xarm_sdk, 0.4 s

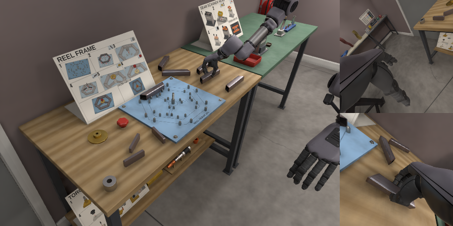R 132 -430 880, -1 0 -100, 25 -97 0, 25, tips 15 27 124, 22 67 125, 5 67 125, -11 40 64, -27 38 57. L 416 312 1035, 0 0 -100, -100 0 0, 96, tips 15 12 123, 26 -105 124, 5 -106 125, -16 -106 122, -40 -102 103. Base. Camera 951 479 1546, -42 -67 -62, -85 52 1
right.set_servo_cartesian([132.2, -430.2, 880.0, -179.7, 0.3, 14.7])
right.set_gripper_position(217)
right.move_thumb(14.9, 27.1, 124.0)
right.move_index(22.2, 66.6, 124.8)
right.move_middle(5.0, 66.6, 124.7)
right.move_ring(-11.4, 40.3, 64.1)
right.move_little(-27.1, 37.8, 57.3)
left.set_servo_cartesian([415.9, 312.3, 1034.7, 180.0, 0.0, -90.0])
left.set_gripper_position(850)
left.move_thumb(15.0, 12.0, 123.1)
left.move_index(25.9, -105.4, 124.4)
left.move_middle(5.0, -106.2, 125.3)
left.move_ring(-16.1, -106.3, 121.7)
left.move_little(-39.7, -102.0, 103.2)
base.move(0.0, 0.0, 0.0)

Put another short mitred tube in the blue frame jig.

right.set_servo_cartesian([132.2, -430.2, 892.1, -179.7, 0.3, 14.7])
right.set_gripper_position(78)
right.move_thumb(18.9, 62.3, 109.0)
right.move_index(20.4, 48.3, 119.1)
right.move_middle(5.0, 49.0, 117.8)
right.move_ring(-11.4, 40.3, 59.0)
right.move_little(-27.1, 37.8, 54.8)
left.set_servo_cartesian([415.9, 312.3, 1034.8, 180.0, 0.0, -90.0])
base.move(0.1, 0.1, 0.0)
